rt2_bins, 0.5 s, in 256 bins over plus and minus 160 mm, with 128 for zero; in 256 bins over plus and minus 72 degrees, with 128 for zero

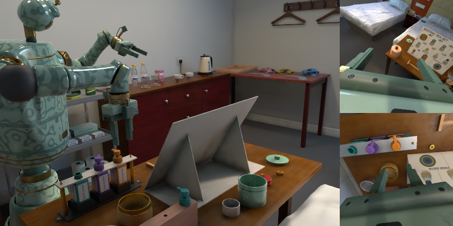R 448 -280 207, 0 -1 -100, 62 79 -1, 48. L 458 350 430, 88 -26 -40, -28 -96 0, 110. Base. Camera 615 -1174 534, -1 96 -27, 100 0 -4

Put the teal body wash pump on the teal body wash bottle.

0 130 125 128 128 128 133 144 128 128 128 128 128 128 0 128 128 128
